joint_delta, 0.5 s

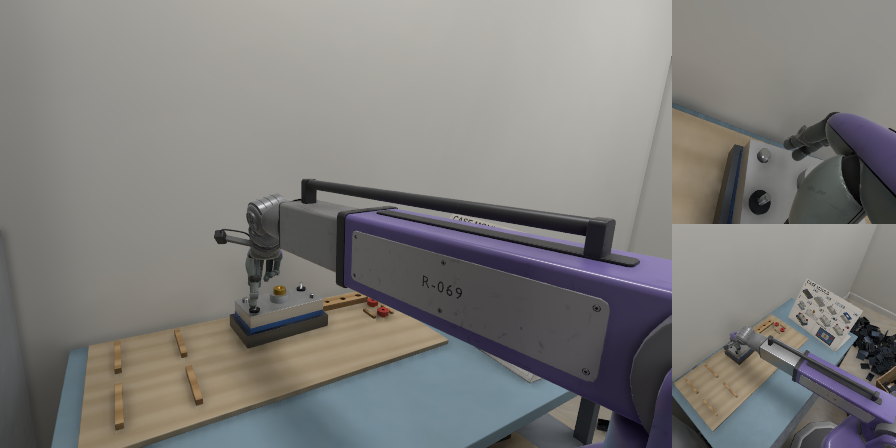R joints -23 88 139 -15 -54 33, 734 262 130, 0 8 -100, 100 -7 0, 93, tips 17 -9 122, 23 103 119, 6 101 123, -9 32 78, -18 32 70. Torso joints 709. Base. Camera -63 308 473, 94 -27 -23, -27 -96 4

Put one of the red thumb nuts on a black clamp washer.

R556512488558505387481t498513500i500489503m500487500r500500500l500500500
